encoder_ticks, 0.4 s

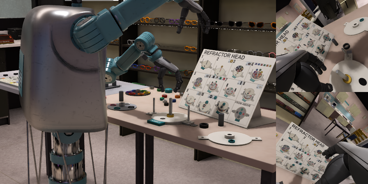R joints 128 9 -97 83 86 -81 75, 526 12 1230, 0 0 -100, 100 0 0, 96, tips 15 -12 123, 21 106 124, 4 106 125. L joints 46 20 -47 122 25 -99 39, 449 59 986, 0 0 -100, -94 35 0, 36, tips 15 -21 125, 24 -73 126, 7 -72 126. Torso joints 343. Base. Camera -248 -1535 1340, 32 92 -21, 94 -33 0
3500,2150,941,2991,3027,1122,2896,96,15,-12,123,21,106,124,4,106,125,2567,2279,1512,3432,2338,923,2496,36,15,-21,125,24,-73,126,7,-72,126,343,0,0,2048

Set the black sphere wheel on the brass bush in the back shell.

3502,2150,942,2990,3028,1121,2895,96,15,-12,123,21,106,124,4,106,125,2497,2470,1625,3474,2458,1031,2420,36,15,-21,125,24,-72,126,7,-72,126,342,0,0,2048
